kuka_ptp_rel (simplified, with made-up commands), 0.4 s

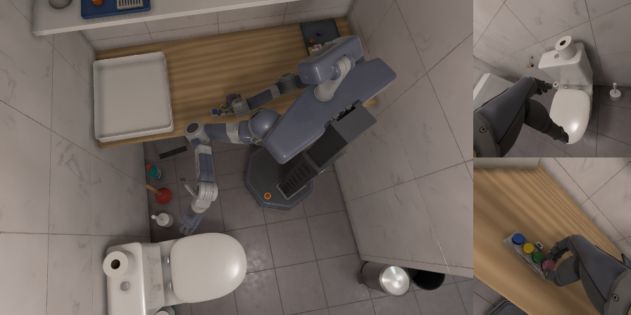R joints -31 45 -58 74 0 -107 95, 384 154 860, 0 -1 -100, 95 -31 0, 18, tips 15 30 124, 24 62 126, 6 64 125, -10 43 56, -22 42 51. L joints 51 69 72 108 -46 -86 -45, 7 641 1014, 0 0 -100, 22 -97 0, 96, tips 15 12 123, 21 -106 124, 4 -106 125, -13 -107 122, -28 -104 102. Torso joints 598. Base. Camera -179 542 2205, 23 -17 -96, -60 -80 0

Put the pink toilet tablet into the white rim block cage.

R: PTP_REL {A1 0.00, A2 -0.79, A3 -0.17, A4 -0.70, A5 -0.42, A6 1.13, A7 0.53}
R: GRIP(3.4)
R: SET_thumb({thumb_x -1.4, thumb_y 0.0, thumb_z 0.0})
R: SET_index({index_x 0.1, index_y -1.2, index_z -0.7})
